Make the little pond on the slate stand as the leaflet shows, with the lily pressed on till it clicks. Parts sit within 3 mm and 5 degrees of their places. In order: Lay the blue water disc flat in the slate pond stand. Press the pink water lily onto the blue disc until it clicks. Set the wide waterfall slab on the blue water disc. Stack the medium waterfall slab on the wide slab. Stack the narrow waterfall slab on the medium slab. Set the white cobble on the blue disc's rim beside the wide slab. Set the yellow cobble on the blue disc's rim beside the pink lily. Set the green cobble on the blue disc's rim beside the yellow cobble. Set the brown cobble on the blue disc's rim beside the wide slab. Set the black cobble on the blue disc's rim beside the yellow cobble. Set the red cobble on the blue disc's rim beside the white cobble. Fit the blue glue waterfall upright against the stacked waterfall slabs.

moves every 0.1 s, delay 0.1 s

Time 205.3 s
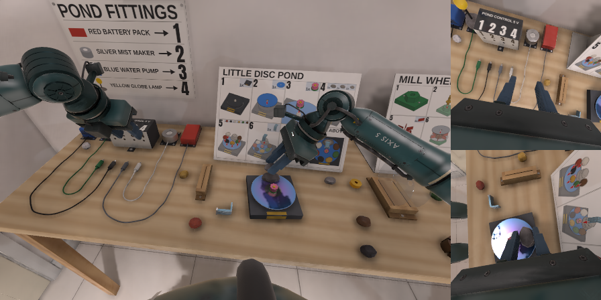C541 R533597341450587501502500600028e607565283 L444574347506587549599500487040e379537278

hold
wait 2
R501508500500499500500
R501515500500498500500
R501515500
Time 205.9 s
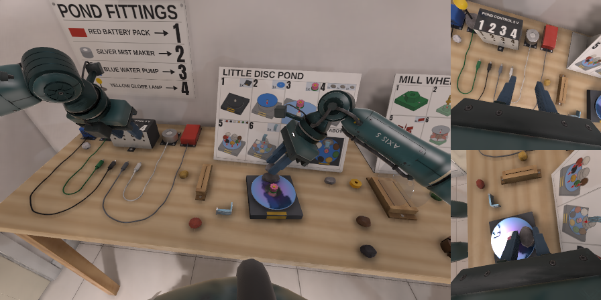C541 R533598341451587501501500600028e607565283 L444574348506587549599500487040e379537278

R500510500
R500505500
R500502500500500500510
R500500500500500500508
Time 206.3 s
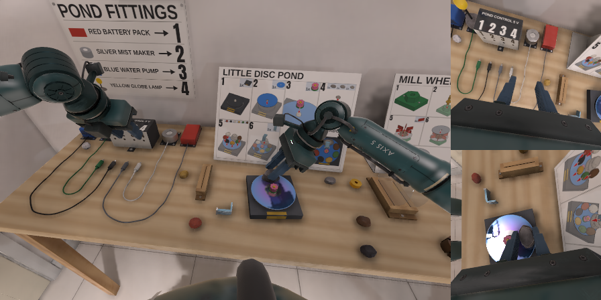C541 R533603341451587500500500600028e607567282 L444574348506587549599500487040e379537278

hold
hold
hold
hold
R500489500
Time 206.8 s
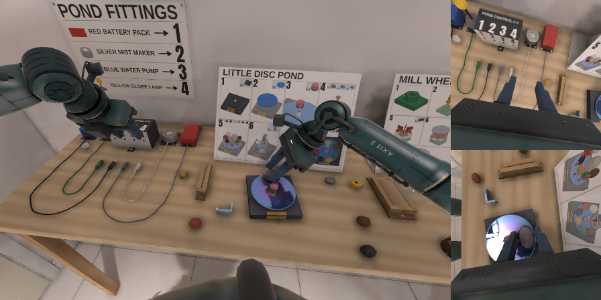C541 R533603341451587500500500600036e607567282 L444574348506587549599500487040e379537278

R502479500500501500500
R512483501500507500500
R522494502500513499510
R528501503500517500500
